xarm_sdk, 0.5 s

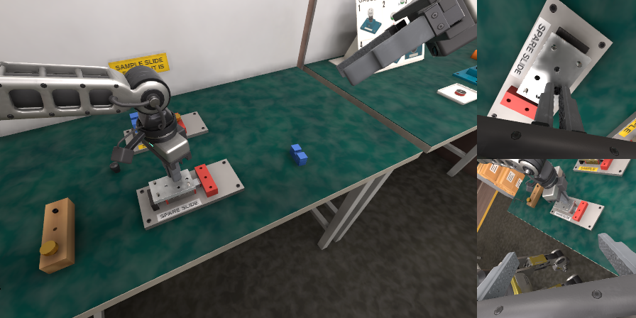R 387 -179 1152, 6 74 -67, 84 -40 -36, 110. L 461 107 887, 0 0 -100, 76 65 0, 9. Base. Camera 120 -8 1283, 68 -7 -73, -10 -100 0
right.set_servo_cartesian([386.5, -179.1, 1152.3, -151.5, -40.3, 45.5])
right.set_gripper_position(850)
left.set_servo_cartesian([461.1, 107.1, 886.9, -179.9, -0.1, 130.6])
left.set_gripper_position(67)
base.move(0.0, 0.0, 0.0)

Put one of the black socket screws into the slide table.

right.set_servo_cartesian([386.6, -178.9, 1152.1, -151.5, -40.3, 45.5])
left.set_servo_cartesian([461.2, 107.4, 885.9, -179.9, -0.1, 130.6])
left.set_gripper_position(183)
base.move(-0.1, 0.0, 0.0)
